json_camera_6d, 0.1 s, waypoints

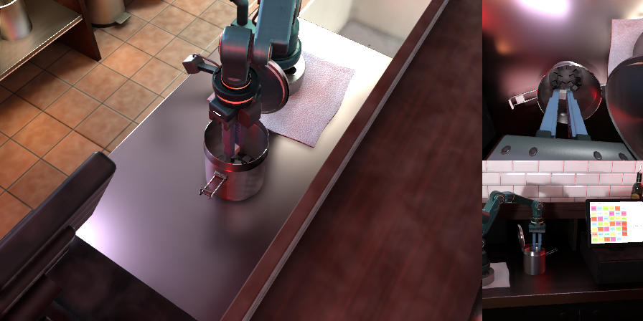R -13 -26 790, -3 55 84, 65 -62 43, 13. Camera 766, 3 -55 -83
{"arm": {"position": [-0.013, -0.026, 0.790], "rotation": [-0.756, -0.561, 0.339, 0.654, -0.620, 0.433], "gripper": 0.013}}

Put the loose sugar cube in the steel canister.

{"arm": {"position": [-0.015, 0.012, 0.849], "rotation": [-0.756, -0.560, 0.340, 0.654, -0.618, 0.436], "gripper": 0.009}}
